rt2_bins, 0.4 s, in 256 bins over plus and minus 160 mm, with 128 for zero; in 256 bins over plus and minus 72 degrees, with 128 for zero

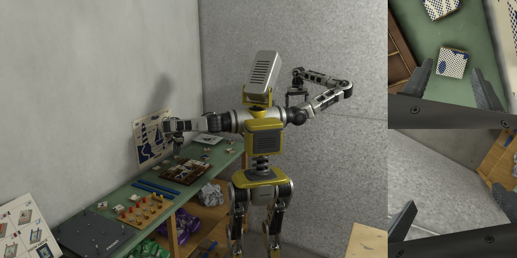R 313 -344 369, 0 0 -100, 0 100 0, 110. L 491 426 54, -4 15 -99, 96 28 0, 56. Base. Camera -1419 471 920, 93 -9 -35, -11 -99 -6

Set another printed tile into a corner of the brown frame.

0 128 128 128 128 128 128 0 128 128 121 128 128 128 125 128 128 128
